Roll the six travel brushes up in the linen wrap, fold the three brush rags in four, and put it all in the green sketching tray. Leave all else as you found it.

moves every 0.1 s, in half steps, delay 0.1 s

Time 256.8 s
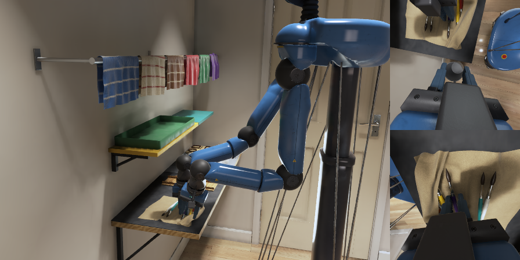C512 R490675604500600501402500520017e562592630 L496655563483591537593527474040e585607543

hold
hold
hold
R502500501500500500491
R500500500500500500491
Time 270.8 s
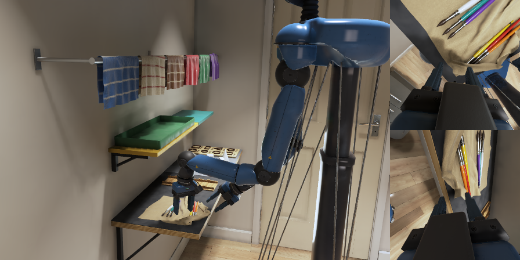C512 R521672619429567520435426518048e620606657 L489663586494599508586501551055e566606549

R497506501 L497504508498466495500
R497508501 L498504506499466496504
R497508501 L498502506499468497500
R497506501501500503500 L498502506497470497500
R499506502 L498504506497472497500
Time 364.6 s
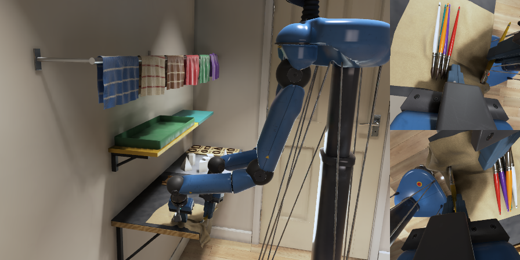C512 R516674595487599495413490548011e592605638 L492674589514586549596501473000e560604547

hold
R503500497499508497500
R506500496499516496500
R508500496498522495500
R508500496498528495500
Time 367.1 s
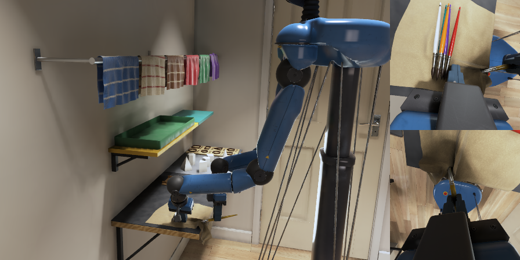C512 R526673588499600500485500599010e591604635 L491674589513586549596501473000e559604547

L501518504
L502520505
R498500499 L502520505
hold
L502522505
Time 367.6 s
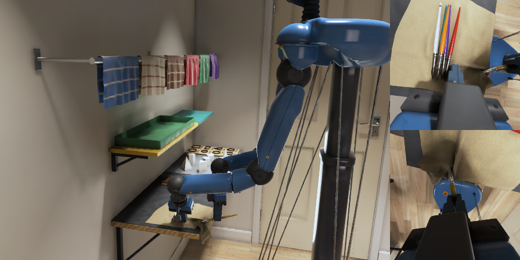C512 R526673588498600500485500599010e591604635 L491674589513586550596501473000e559604547

hold
hold
hold
hold
hold
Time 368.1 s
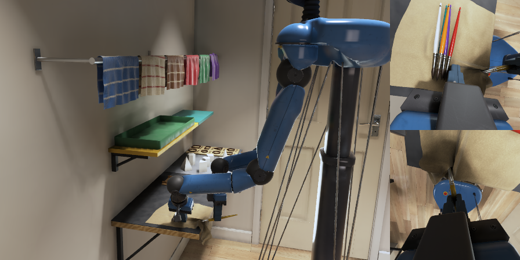C512 R526673588498600500485500599010e591604635 L491674590513586549596501473000e559604547

R499502502
R502502501
hold
R504502501499502497500
R506502502
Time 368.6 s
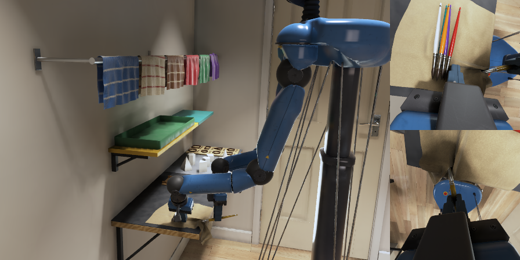C512 R526673588498600500485500599010e591604635 L491674590513586549596501473000e559604547

R506502500
R508502501501500498500
R510502501501502498500
R512504502
R514504503
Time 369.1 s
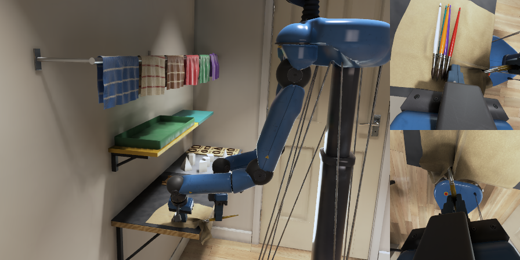C512 R527673588497600499487500599010e592605635 L491674590513586550596501473000e559604547

R516502502499500496500
R516502502
R518504502502500494500
R520504503502502494500
R520504503 L497522503499498502500
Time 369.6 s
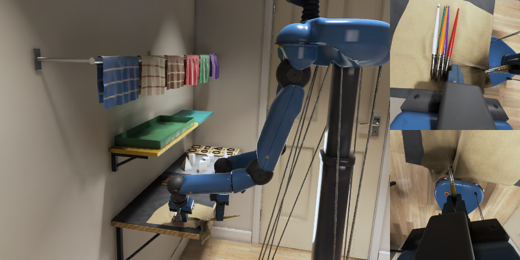C512 R528673588496600499488500599010e594605636 L492674590514586550596500472000e559604547

R518504502500500494500
R521504501
R521504501500500494500
R520504503
R508502501 L497522501
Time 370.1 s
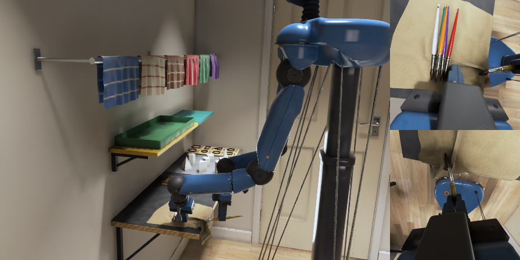C512 R532673588498600499490500599010e595605637 L492674590514585550596500473000e559604547

R502502501501502498500
R502502501 L500524500
R502502501500502500500
R502502501 L502524501
R502502501500502500500
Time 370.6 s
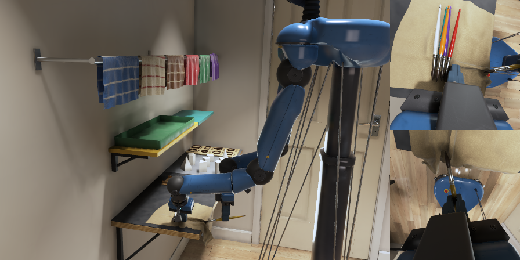C512 R535673588499600500491500600010e597606638 L491674590513585550596501473000e559604547

R500502500
R500502500
hold
R498500499
hold
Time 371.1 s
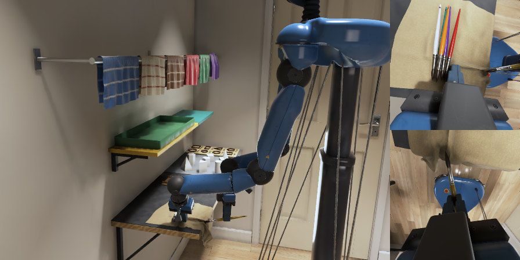C512 R536673588498600500492500600010e598606638 L491674590513585550596501473000e559604547

hold
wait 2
R496502501
R494504500
R491504501
hold
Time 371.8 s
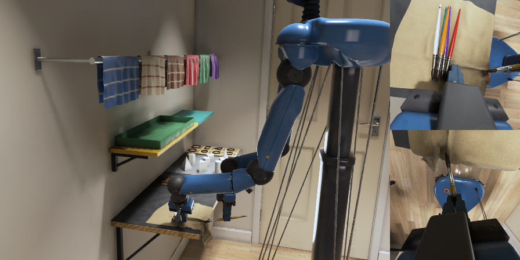C512 R536673588498600500492500600010e598606638 L491674590513585550596501473000e559604547

hold
hold
hold
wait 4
R504498499 L499516497
R513496498500502500500 L499508491
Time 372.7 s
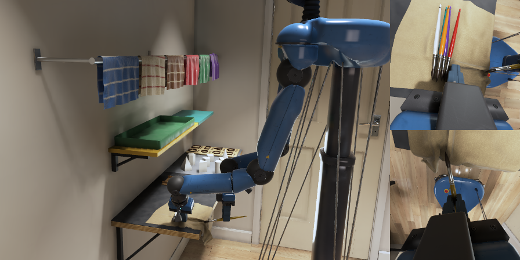C512 R535673588498600500492500600010e597606638 L491674590513585550596501473000e559604547

R515494499 L498498487
R512490502500500500500 L497488484498500499510
R504488506500494500500 L495478483497500501506
R497488509500488500500 L498474482496500501507
R486486514500480500500 L499474480494500500500
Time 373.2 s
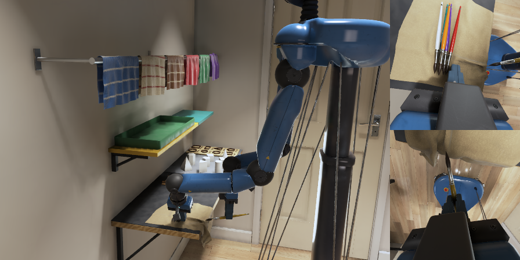C512 R538671589498600500489500599010e600606640 L490671586513586549596501473001e560605546

R477484517499472502500 L497476480494500500500
R471484517499468502500 L495478477491500501506
R468486518500466500500 L495478477491500501506
R468490518499466502500 L497482480493500502500
R469492516501468503500 L499486480493500502500
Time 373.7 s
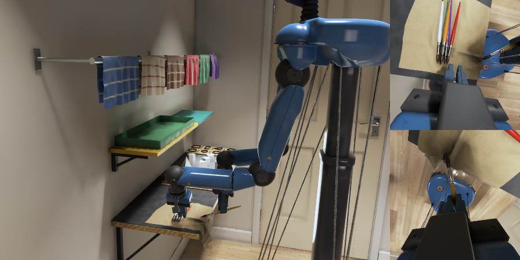C512 R531667594498600498462501592010e598606640 L489664580512590542596499473010e561605546

R465494515501470503500 L497490484493500502500
R460496516501472503500 L496492486495500502504
R460498516501474503500 L496492486496500505500
R456498516501476503500 L497494484496500505500
R454498515504476501500 L496496486494498504500
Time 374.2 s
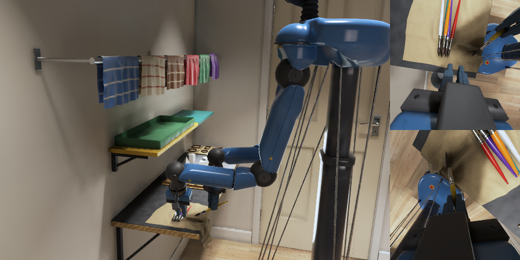C512 R520665598496600498438499578010e593605638 L489662576509592538596501474014e563605545

R454498515504476501500 L498496487494498504504
R453498517503476503500 L500496489496500505500
R452498517501476503500 L499496491497500503500
R452498515501478503500 L498498493497498503500
R455500514503480503500
